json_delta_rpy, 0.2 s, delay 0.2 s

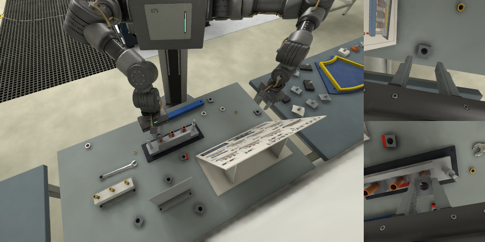R 632 -58 112, 16 7 -98, 40 -92 0, 27. L 458 461 78, 0 0 -100, -93 -37 0, 42. Base. Camera 961 40 741, -53 1 -85, 3 100 -1

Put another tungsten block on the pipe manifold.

{"right": {"position": {"x": 3.2, "y": 0.8, "z": -1.8}, "rotation": {"roll": -0.5, "pitch": 1.0, "yaw": 0.0}, "grip": 0.00}}
